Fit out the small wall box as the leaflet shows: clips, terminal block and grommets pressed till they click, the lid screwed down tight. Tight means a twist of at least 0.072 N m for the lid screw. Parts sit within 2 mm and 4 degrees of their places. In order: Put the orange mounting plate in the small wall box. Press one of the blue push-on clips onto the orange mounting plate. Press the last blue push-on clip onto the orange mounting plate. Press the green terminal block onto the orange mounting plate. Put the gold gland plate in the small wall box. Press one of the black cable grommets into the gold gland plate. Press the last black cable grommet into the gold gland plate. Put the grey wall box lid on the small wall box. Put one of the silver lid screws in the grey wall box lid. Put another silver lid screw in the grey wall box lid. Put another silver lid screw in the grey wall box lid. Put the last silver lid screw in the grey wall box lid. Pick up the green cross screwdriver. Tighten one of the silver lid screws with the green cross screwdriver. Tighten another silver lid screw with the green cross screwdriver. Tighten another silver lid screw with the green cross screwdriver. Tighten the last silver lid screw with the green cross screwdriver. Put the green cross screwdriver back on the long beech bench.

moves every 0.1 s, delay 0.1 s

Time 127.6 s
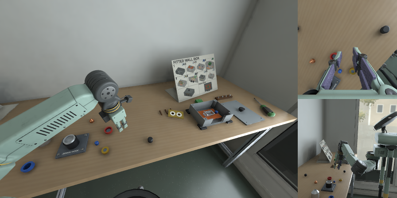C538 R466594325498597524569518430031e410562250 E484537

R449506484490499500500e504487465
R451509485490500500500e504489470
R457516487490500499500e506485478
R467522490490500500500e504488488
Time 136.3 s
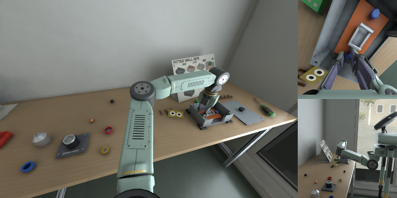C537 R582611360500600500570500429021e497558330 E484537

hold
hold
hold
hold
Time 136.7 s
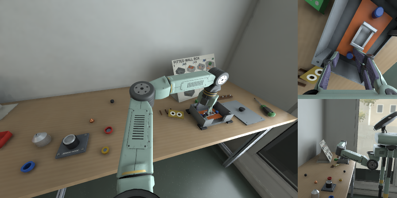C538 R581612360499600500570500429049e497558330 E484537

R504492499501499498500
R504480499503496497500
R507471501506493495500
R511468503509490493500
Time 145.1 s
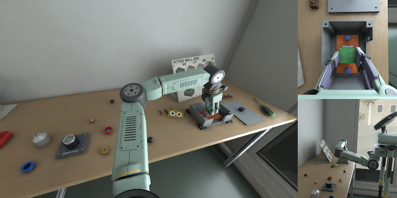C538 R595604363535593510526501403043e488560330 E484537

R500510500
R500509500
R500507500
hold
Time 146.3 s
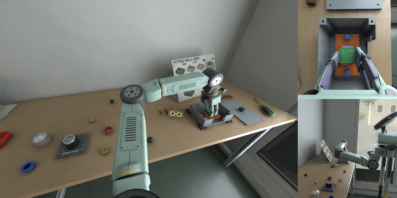C537 R595607363535593510526500403043e488562331 E484537

hold
hold
hold
hold
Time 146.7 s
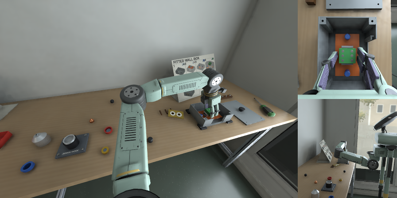C538 R595607363535593510526500403060e488562331 E484537

hold
hold
hold
R500494500501498501500
R500483500502495501500
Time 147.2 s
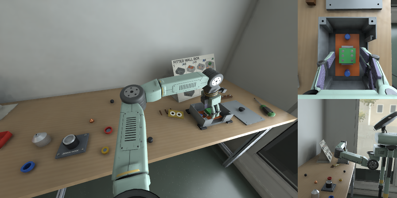C538 R595607363535593510526500404070e488562331 E484537

R497477502504491502500
R491477506506486503500
R487480510505483502500e497482495
R483481513501482501500
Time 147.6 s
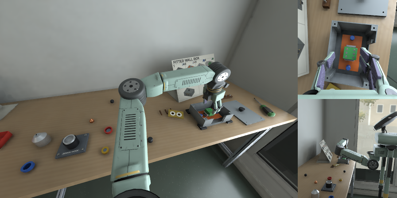C538 R593598364529593521541508409070e488554329 E484537

R483483512495483501500
R485485510489486501500
R489489507487490502500
R492494505489494502500
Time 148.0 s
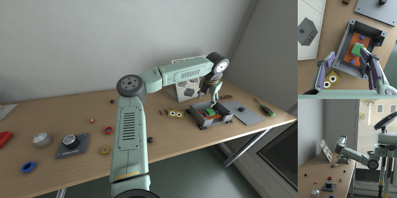C537 R586591369523596518561500421070e488550328 E484537

R496497502494496501500
hold
R500499500
hold
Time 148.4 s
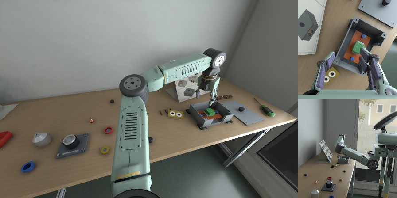C538 R584590370521597512565495424070e490550328 E484537

hold
B500502500
B500509499
B499518499
B498527498
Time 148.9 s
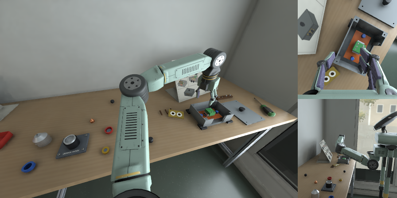C538 R584590370521597512565495424070e490550328 E484537

B498533498
B499535497
B499534498
B499529498
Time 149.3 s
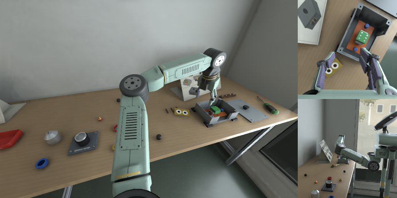C537 R584590370521597512565495424070e490550328 E484537

B499523498
B499514499
R501501500499500501500
R501501500
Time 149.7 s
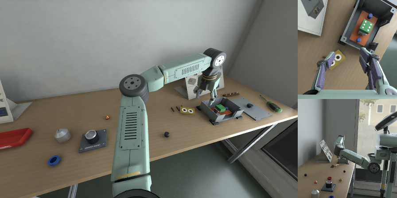C537 R584590370521597512565495424070e490550328 E484537

hold
hold
hold
hold
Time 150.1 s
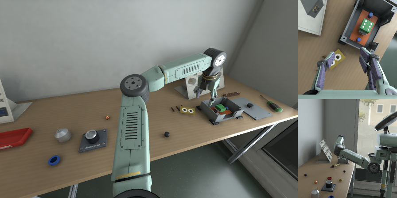C538 R584590370521597511565495424070e491550328 E484537

R497503503503496499540
R493506506506491499540
R489508508507488498540
R487509510506486498539
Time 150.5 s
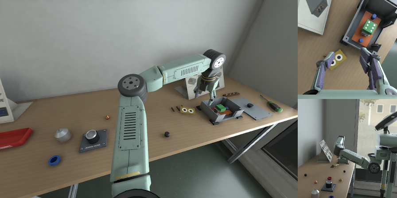C538 R583591371520596517570498428075e488549327 E484537

R485511512504484498500
R484513512501483498500
R484513511498483499500
R484513510495484501500
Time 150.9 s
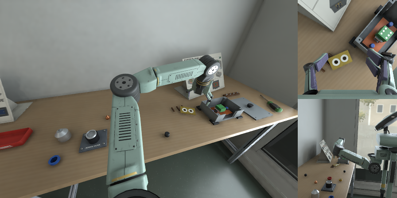C538 R577596376518595527584499446108e482549326 E484537

R485512510493485503500
R487511509492485505500
R491512505492486506500
R495513503493488506500
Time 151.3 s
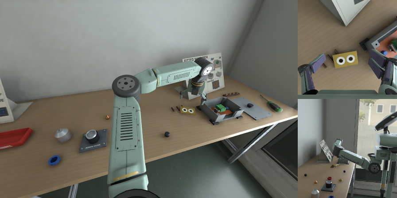C538 R570601380509597521595499468114e485550327 E484537

R497513501495491504500
R499512500497494503500
R499507500
hold
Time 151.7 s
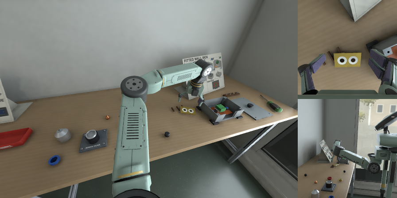C538 R569607381500599514598503482114e490552328 E484537

R500500500500500500500
hold
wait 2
R500509500499500500500
R500517500
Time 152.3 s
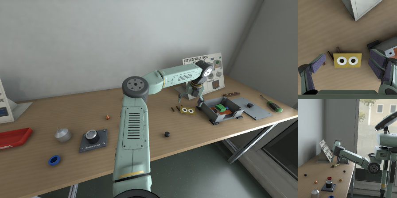C538 R569607381499599513598503482114e491552328 E484537

R500520501
R500516500
R500508500
hold
